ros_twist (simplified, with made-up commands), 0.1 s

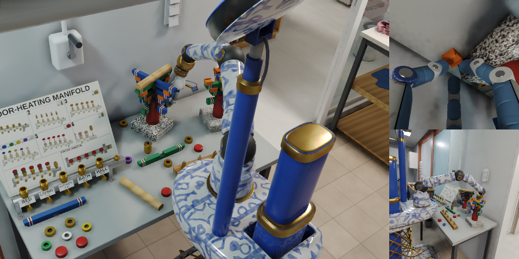R 631 -148 801, 11 39 -92, -36 88 33, 17, tips 0 -17 146, 14 8 146, -14 8 147. Base. Camera -596 801 1964, 56 -52 -64, -62 -78 9

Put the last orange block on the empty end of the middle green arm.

twist: {linear: {x: 0.001, y: 0.025, z: -0.017}, angular: {x: -0.01, y: 0.07, z: 0.03}}
gripper: {position: 0.017}
thumb: {thumb_x: 0.000, thumb_y: 0.000, thumb_z: 0.000}
index: {index_x: 0.000, index_y: 0.000, index_z: 0.000}
middle: {middle_x: 0.000, middle_y: 0.000, middle_z: 0.000}
cmd_vel: {linear: {x: 0.000, y: 0.000}, angular: {z: 0.00}}
